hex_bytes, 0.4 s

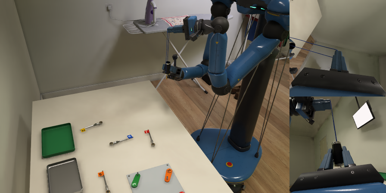R 115 597 1178, -35 -58 -74, -90 0 43, 31. L 117 388 1156, -89 20 42, -19 -98 8, 0. Base. Camera 888, 0 55 84, 100 1 0

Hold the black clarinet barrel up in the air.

8DF7FE8A3800800800FF58064888BA800800800FFF800800800
